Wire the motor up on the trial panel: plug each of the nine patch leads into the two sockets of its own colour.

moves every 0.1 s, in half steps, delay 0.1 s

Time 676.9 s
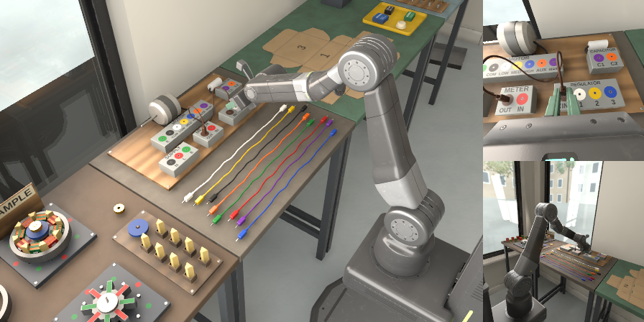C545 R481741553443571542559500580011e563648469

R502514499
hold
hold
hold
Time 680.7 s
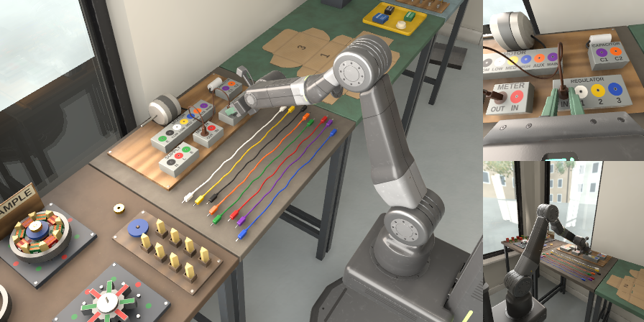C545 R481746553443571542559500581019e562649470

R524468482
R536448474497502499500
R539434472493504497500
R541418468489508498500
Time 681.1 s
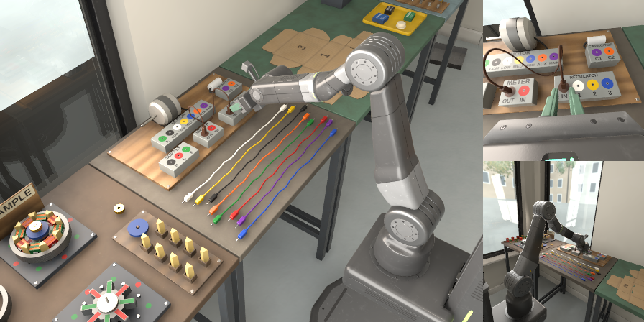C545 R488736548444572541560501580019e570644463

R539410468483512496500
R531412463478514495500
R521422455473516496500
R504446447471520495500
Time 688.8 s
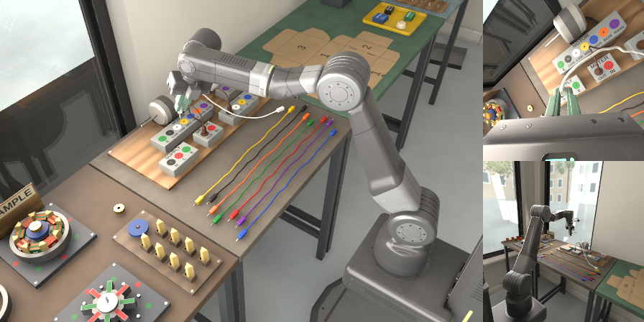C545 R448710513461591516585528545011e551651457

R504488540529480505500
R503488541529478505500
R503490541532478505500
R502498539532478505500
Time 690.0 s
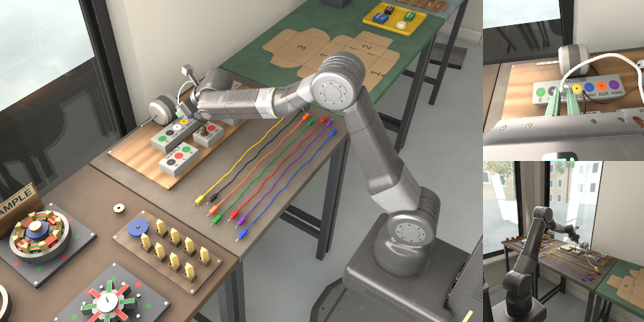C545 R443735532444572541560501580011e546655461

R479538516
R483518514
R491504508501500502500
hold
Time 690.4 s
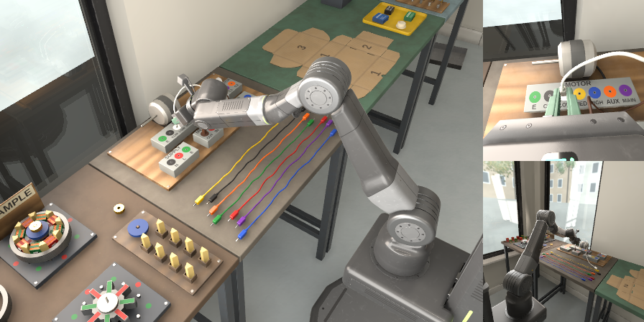C545 R439741535443571542559500581011e541659464

hold
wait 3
R502500499
R502502499
R502512499
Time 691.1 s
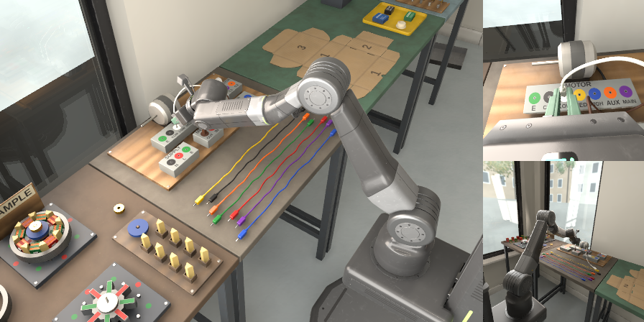C545 R439741535443571542559500581011e541659464

R502520499
hold
R502508499
hold
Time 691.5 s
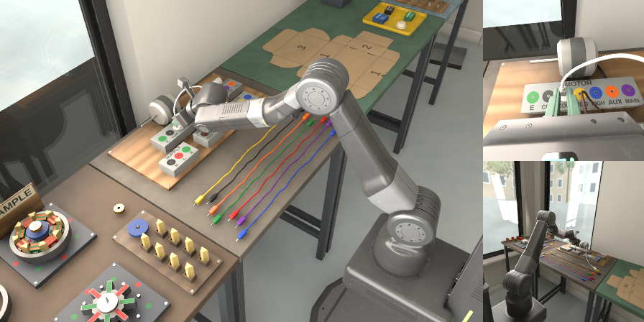C545 R439743535443570542559500581011e540660464

hold
R502518499
R502528499
R502530499
R502536499
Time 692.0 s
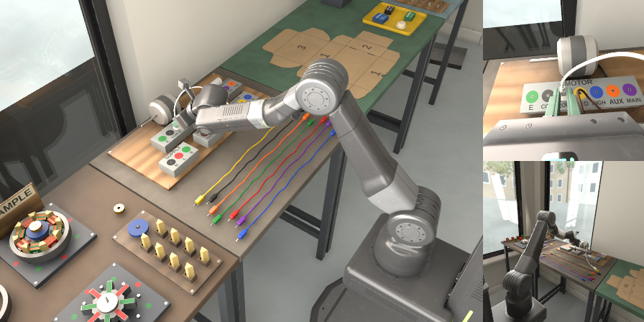C545 R439744535442569543559500581011e540660465

hold
hold
R502516499
R502504499
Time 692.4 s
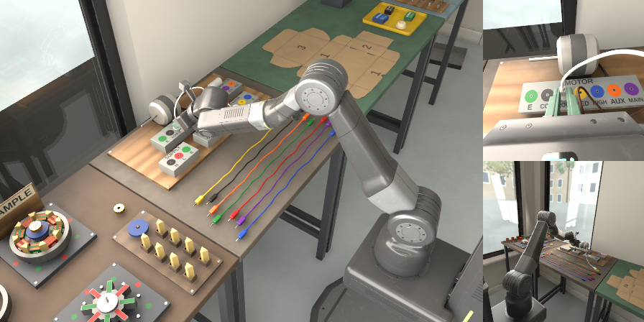C545 R439745535442569543559500581011e539661465

R502500499
R502496499
hold
hold
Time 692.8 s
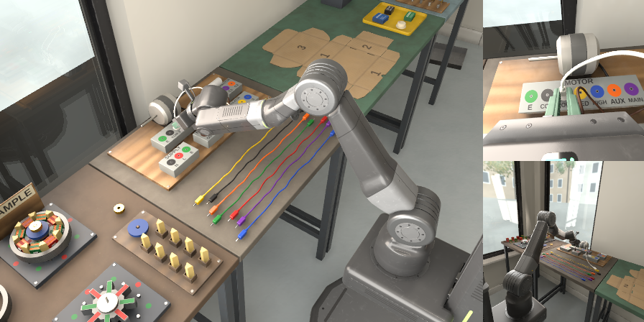C545 R439745535443571542559500581011e539661465

hold
hold
R503494498
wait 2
R503498498
R503502498500500500510
R503502498500500500508
hold
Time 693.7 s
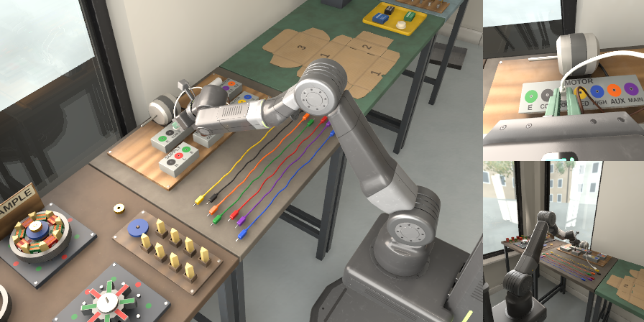C545 R439745535443571542559500581011e539661465

hold
hold
hold
hold
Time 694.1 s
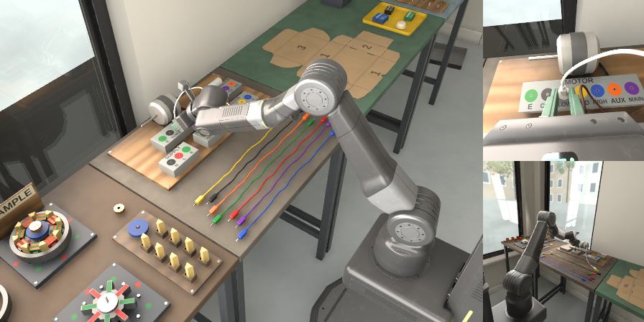C545 R439746535443571542559500581019e539661465

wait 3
R501500502
hold
R503500501
hold
hold
R512486492
R525470484
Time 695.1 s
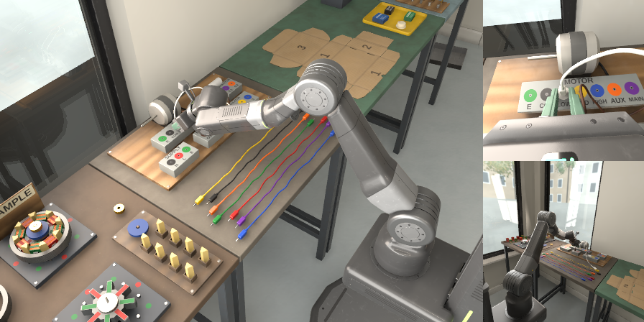C545 R439746535443571542559500581019e540660465

R536448474499498498500
R541434471500496496500
R543418470500494488500
R542410473499492484500
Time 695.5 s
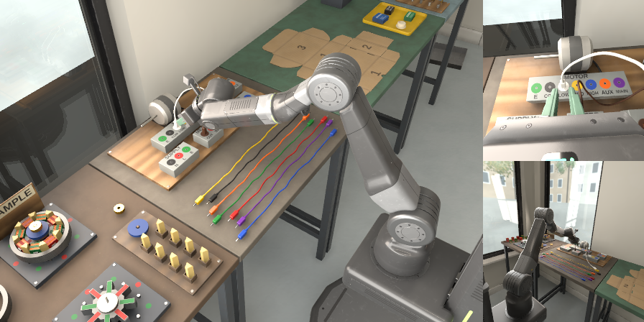C545 R447734530444572541558498582019e550652459

R545410478498488478500
R553420487499486472500
R560444504499484469500
R562472519498482468500
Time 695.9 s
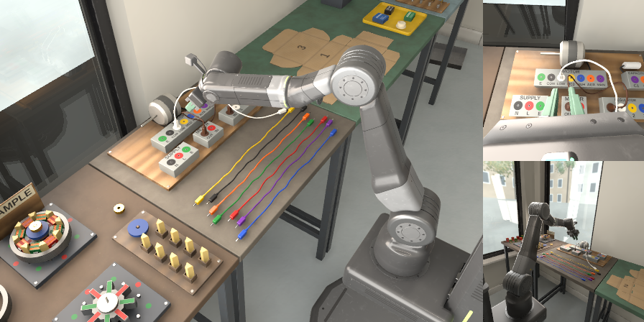C545 R457717526454581536549490587019e559646456

R562494529497482466500
R562502534497484466500
R562506536498484468500
R562508536498482468500
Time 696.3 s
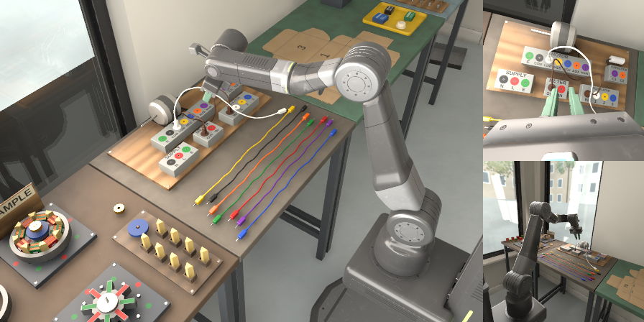C545 R470715532471591529533481592019e559647460

R562506536498482468500
R562506536497484466500
R561508535497484466500
R561508535498482468500
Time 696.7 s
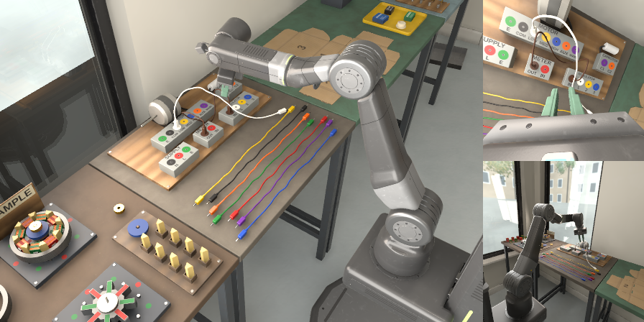C545 R483717540490596525516477596019e557650466

R561506535500482467500
R563506535500482467500
R561508535498482468500
R561508535498484468500
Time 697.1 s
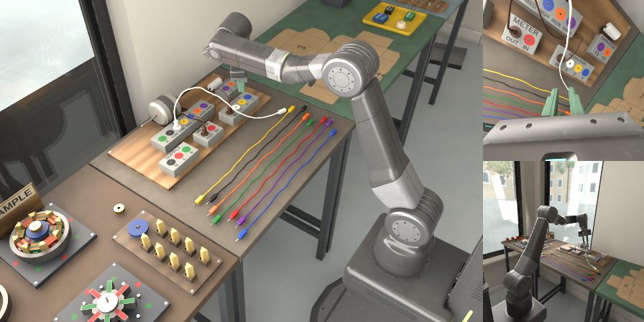C545 R496719548511597524496476597019e555653471

R561506535500484467500
R561508535500482467500
R557516532498482468500
R549524528497482466500
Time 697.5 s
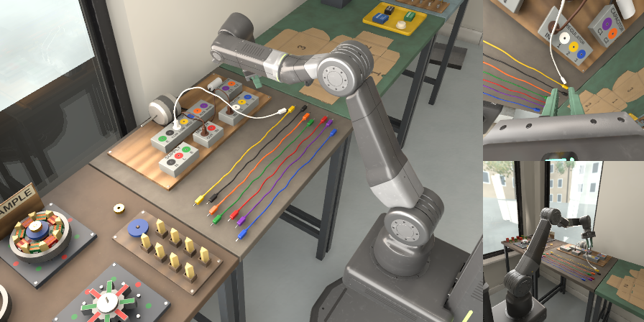C545 R508721556530592525479481596019e553656475

R540538522497482466500
R532552517500482467500
R524568511501484468500
R513576506500484471500
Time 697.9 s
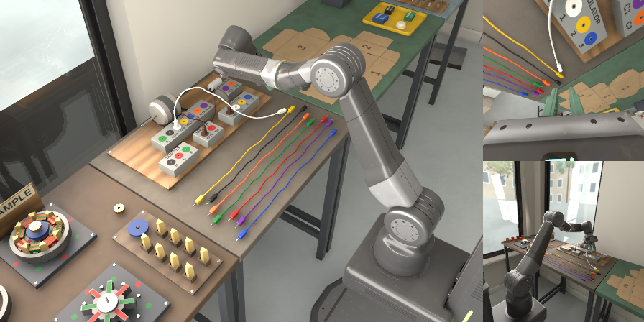C545 R516731560549582529462490592019e548661479

R506576501498486475500
R502568499498488478500
R501550497499492484500
R501534497501494490500
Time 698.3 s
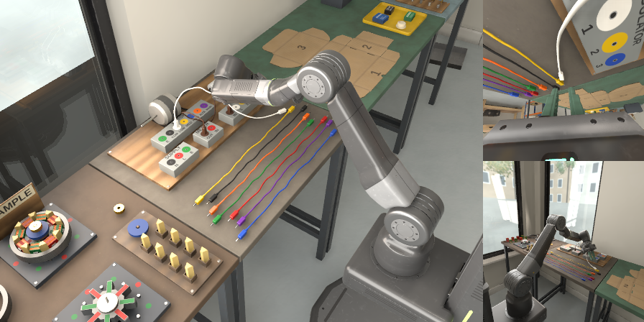C545 R517746561560573533452499588019e541667482

R502514499
R502504499
R502498499500500500500
hold
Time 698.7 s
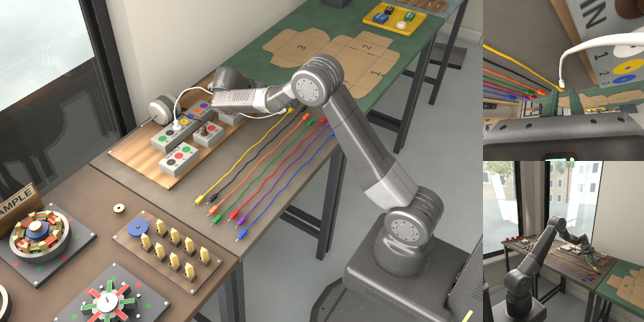C545 R517749561561571535451500587019e540668483

R503500501
R516508506497498502500
R532518513496496505500
R538524514497496507500
R532524513
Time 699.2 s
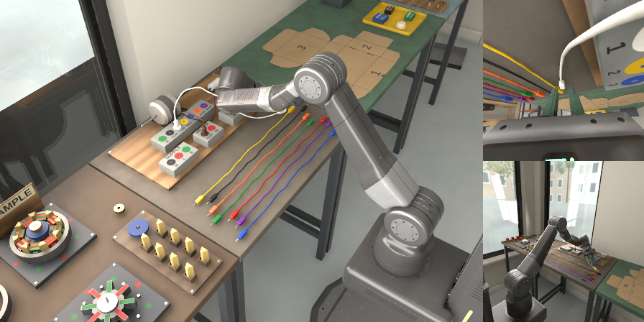C545 R522753563559573535449500586019e543667484

R524524511
R517520508500498500500
R509512503
hold
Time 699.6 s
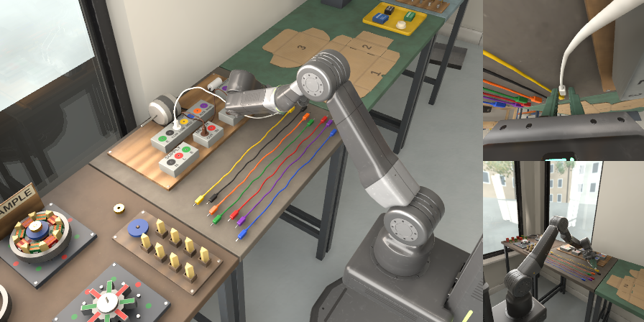C545 R526757565558574535448500585019e544667486

hold
R502498499500500500481
hold
hold
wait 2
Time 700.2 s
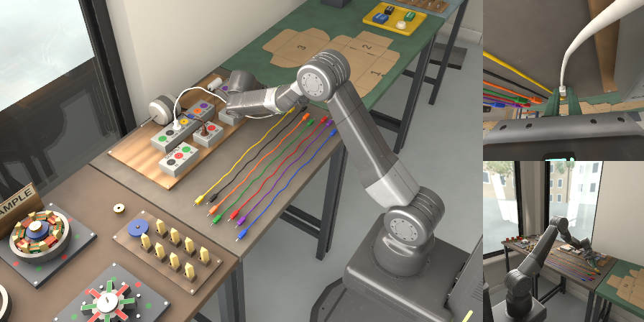C545 R526757565558574535448501585011e544667486

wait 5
R499496498
hold
hold
hold
R499480498500504504500
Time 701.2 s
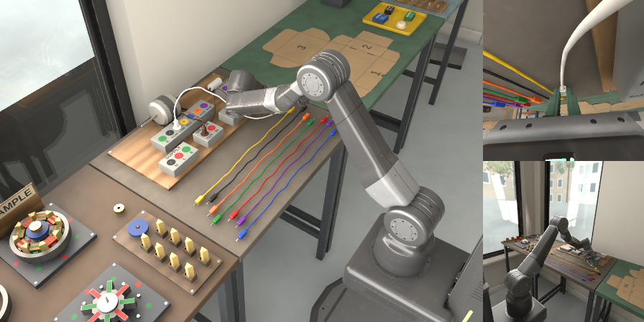C545 R526757565558574535448501585011e544667486

R493458497500506512500
R489432498501510516500
R486416497500512519500
R483404499501514523500
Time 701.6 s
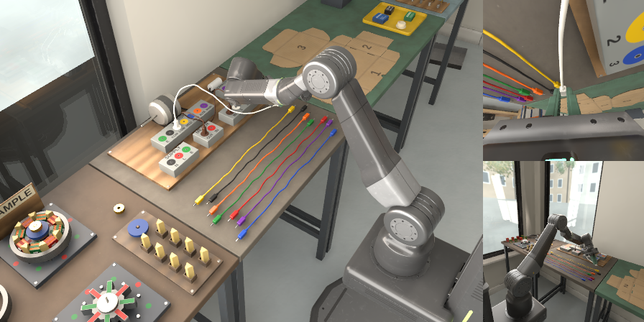C545 R524744565552579532454495589011e548662483

R482398498502516525500
R480402494501518528500
R477412494502518532500
R476432492502520532500
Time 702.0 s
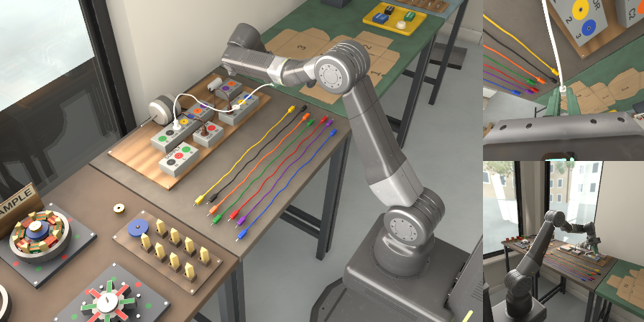C545 R519724564538589527468485593011e555656479

R475452490500520533500
R474468489500520533500
R475476487503520534500
R477482486503520534500
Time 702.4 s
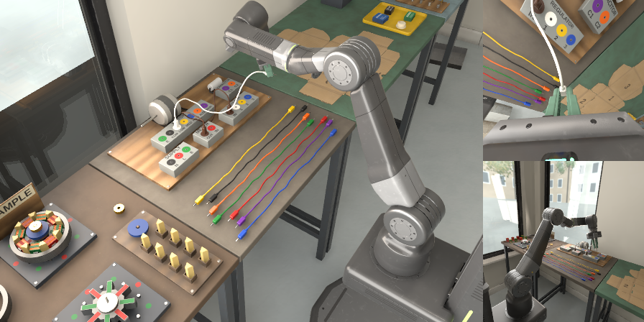C545 R513716562519595524487479597011e559653477

R477484486502520532500
R477484486502520532500
R476486485500518533500
R479484485501518535500
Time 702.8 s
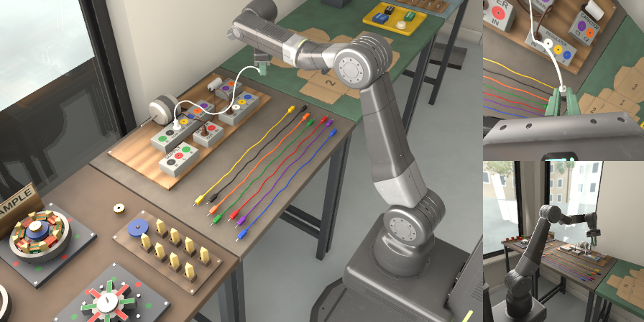C545 R508713560499597523506477597011e564649473

R479484485503520534500
R479486485502520532500
R479486485502520532500
R479486485500520533500
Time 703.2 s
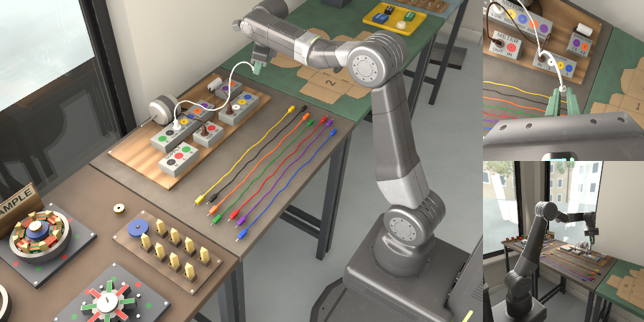C545 R503711557479594526526480594011e570645468

R479486485501520535500
R479488485503520534500
R480494484502518532500
R478512488502518532500
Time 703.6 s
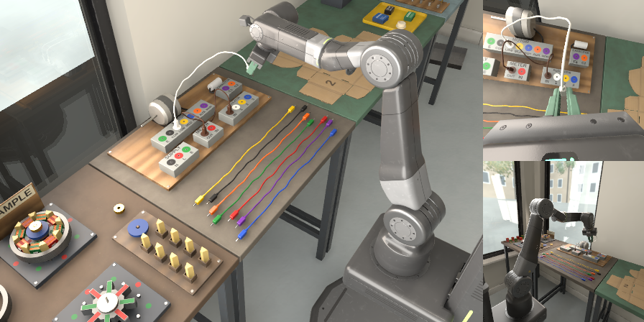C545 R498708554461586532544487589011e576642462

R477538494502518532500
R477564501502516525500
R480580506502512518500
R482588509501508513500
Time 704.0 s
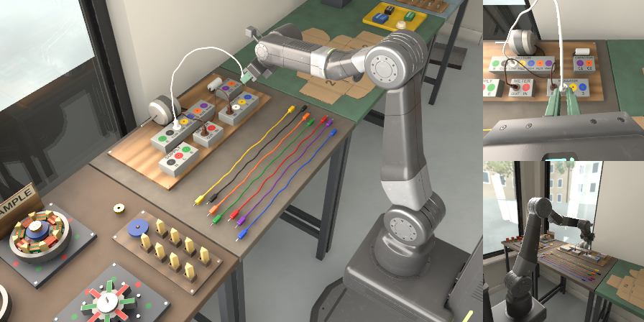C545 R493721554449577538556496583011e575642463

R485586510500506512500
R483576514501504509500
R479562516502502506500
R479540516499502503500
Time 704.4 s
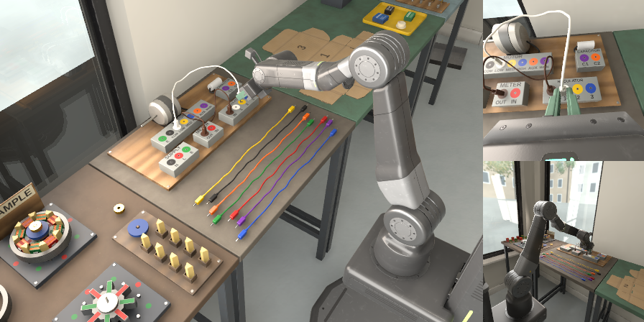C545 R489738557445574540559499581011e568646469

R483520514
R490504507
hold
R502498499501500502500
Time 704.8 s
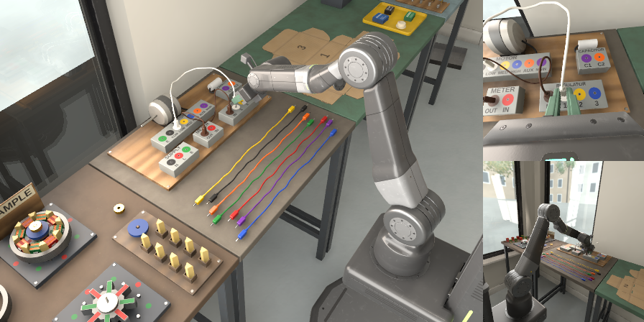C545 R486741559445574540559500581011e565648472

R502498499
hold
hold
hold
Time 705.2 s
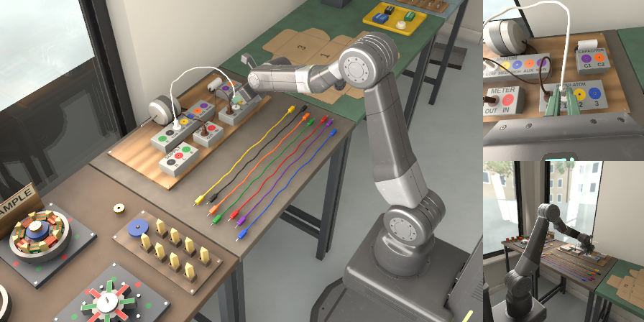C545 R486741559445573540559500581011e565648472

R502500499
R502504499
R502512499
R502518499
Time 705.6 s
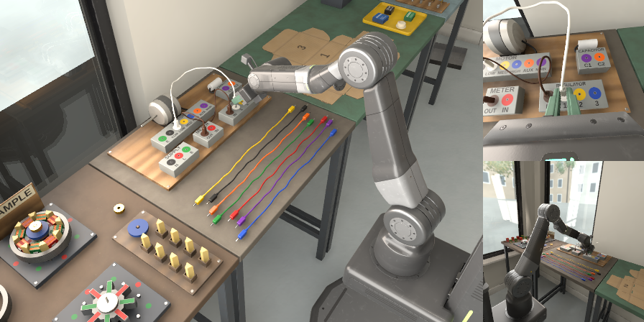C545 R486742560445573540559500581011e565649472

R502514499
hold
hold
hold
R502512496
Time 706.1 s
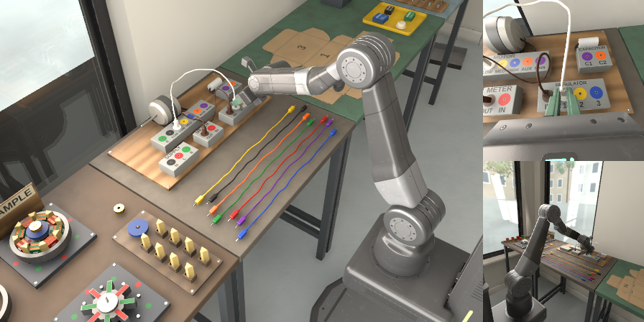C545 R486743560444573540559500581011e564649473

R502524496
R501532497
R502534499
R500528500
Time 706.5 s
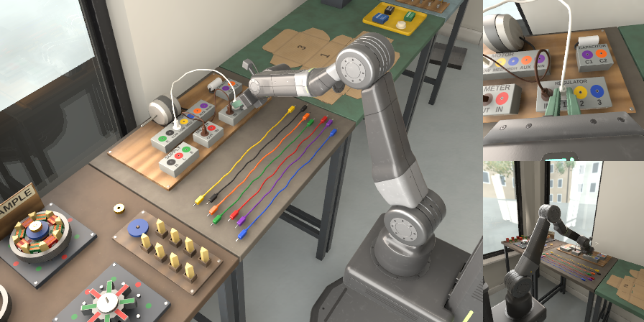C545 R486745559444571542559500581011e563650474

R500524500
R500514500
R499504498
R499498498497500495500
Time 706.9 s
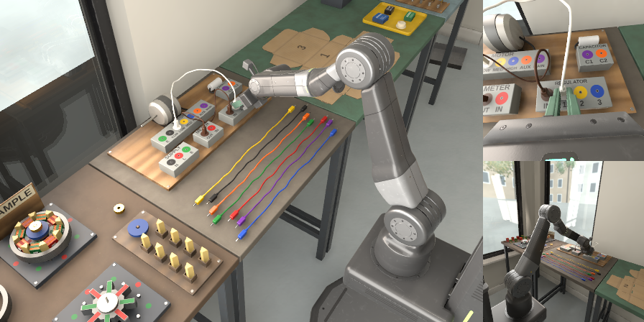C545 R486745560444572541559500581011e563650473

R499496498
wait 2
R500500500
R500502500499500498510
R500504500499500498508
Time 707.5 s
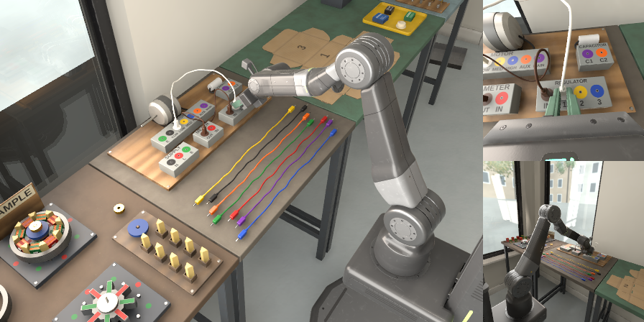C545 R486745559445573540559500581011e563650474

hold
hold
hold
hold
R501496497
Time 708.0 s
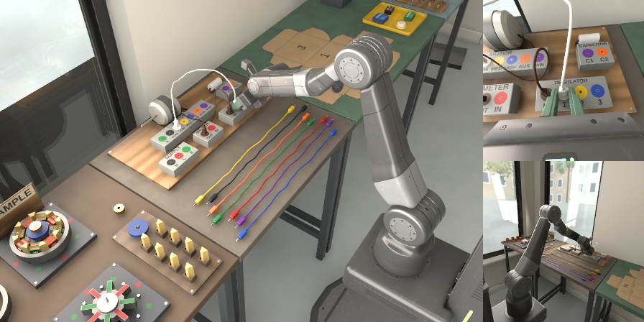C545 R486746560445574540559500581019e563650474

hold
hold
hold
R513484491
R524468482
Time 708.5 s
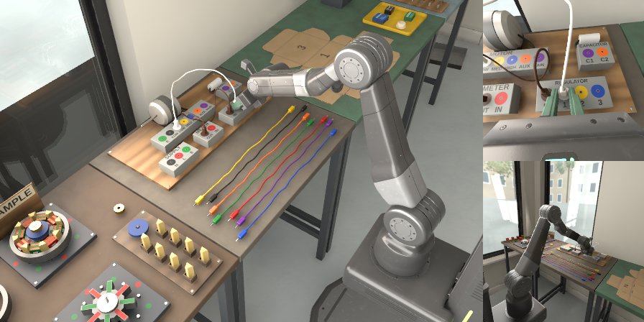C545 R486746559446574540559500581019e564649473

R535446473498502501500
R540432469493504500500
R543416470489508498500
R540410469483512496500
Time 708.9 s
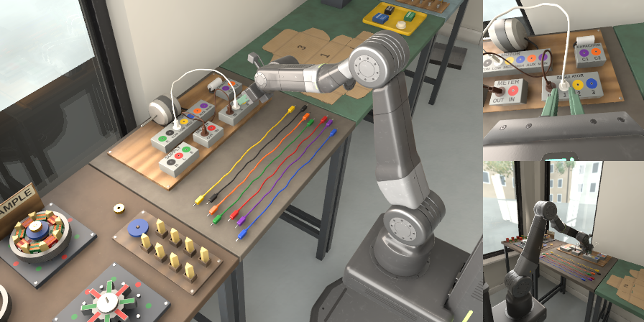C545 R494734554446575539561503579019e574643464

R532412460478518495500
R522422450473520496500
R504448440471520495500
R488474437471522495500
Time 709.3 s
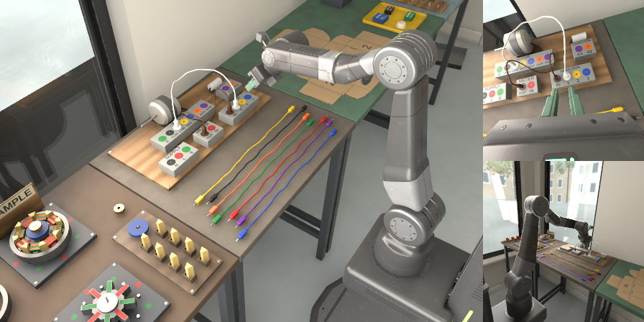C545 R500716545453582532571513569019e582639456

R475496435471522495500
R472504435469522496500
R469506434469522496500
R469506434471522495500
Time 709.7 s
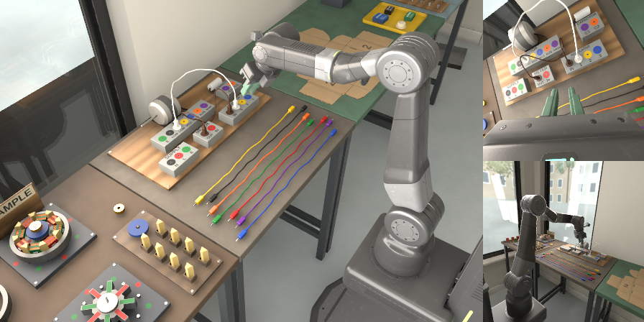C545 R494715531460590520582524552019e579639454

R468506432471522495500
R471508433469522496500
R469506434469522496500
R469506434469522496500
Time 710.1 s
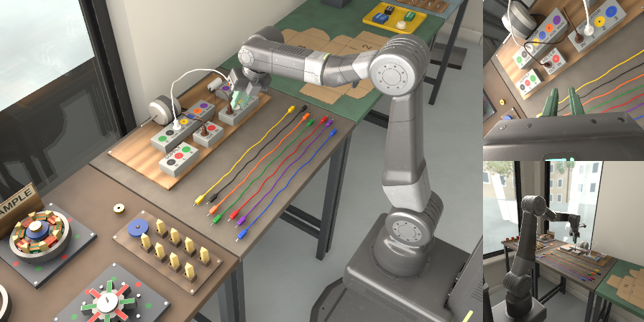C545 R488717517466594506590531531019e575640454

R469506434469520496500
R471506433469520496500
R471506433469522496500
R471506433469522496500
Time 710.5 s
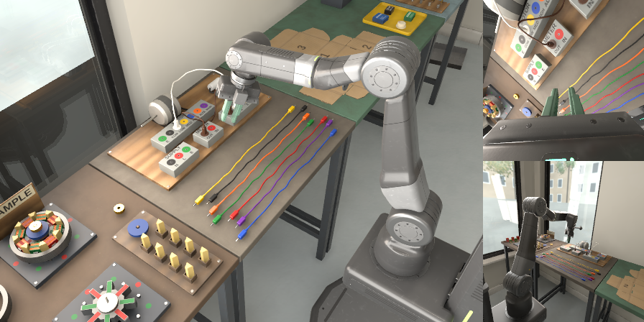C545 R481718503469594490594532509019e571642454

R469506434471522495500
R469504434471522495500
R471506433469522496500
R473508436469522496500
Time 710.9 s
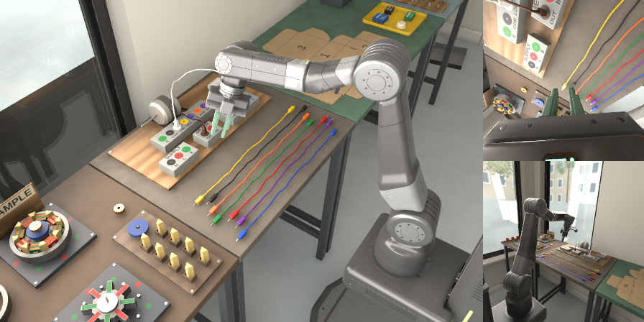C545 R474720488469592474595528486019e567643453

R475516443469522496500
R476524449469522496500
R483538459469522496500
R489552469471522495500
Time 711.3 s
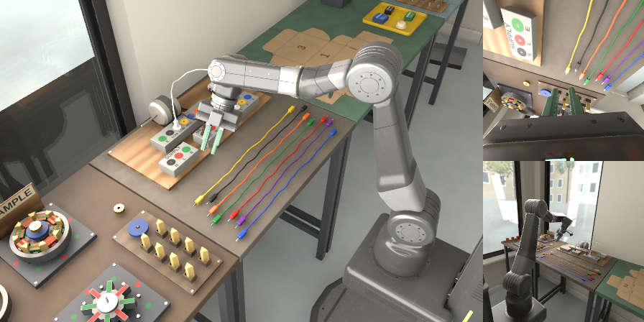C545 R468725477466585459592519465019e562645454

R492566481472522497500
R496576491472520497500
R501574497475518497500
R503566498479516497500
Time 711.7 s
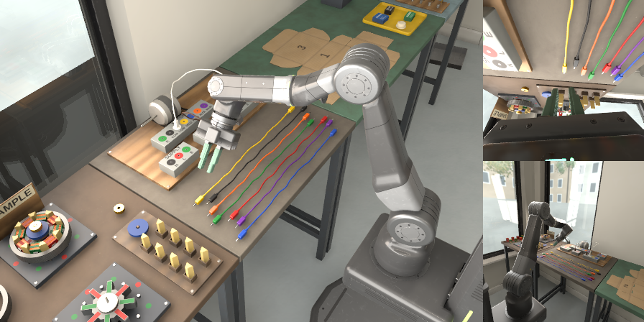C545 R466740473462576447585507448019e556649459

R504548500484512498500
R502530499490508499500
R503514501
hold
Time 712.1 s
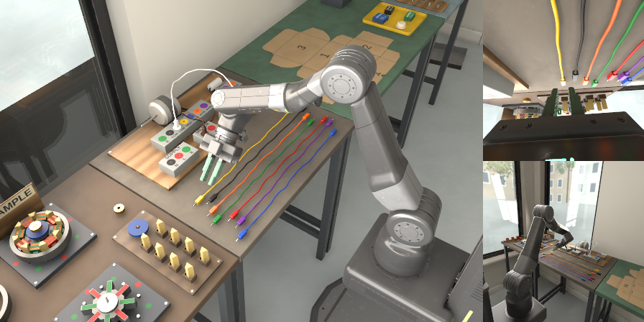C545 R466749473458571443581500441019e553651463

R502498499500500500500
hold
R499500498
R491508487
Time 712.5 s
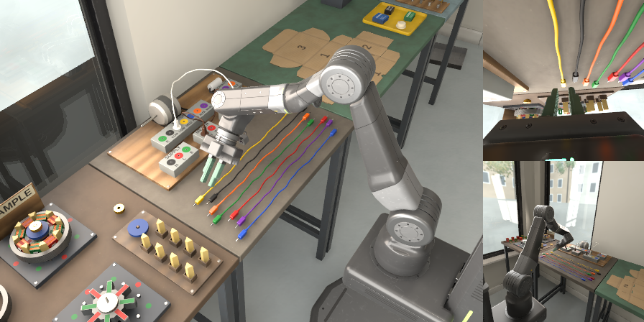C545 R466749473458571443581500441019e553651463

R481518474498498501500
R478526469
R480528473
R486524478500500500500
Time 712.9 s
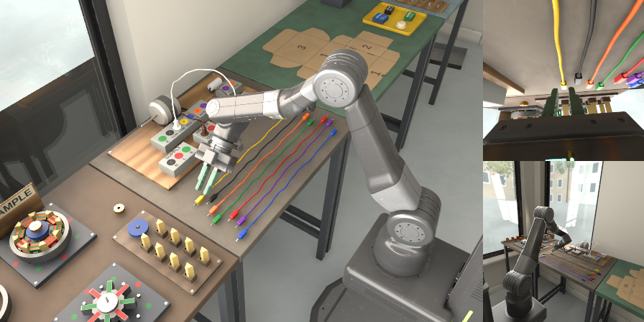C545 R462754467459570442581500442019e548654462

R492520484
R497510492
R501502497
hold
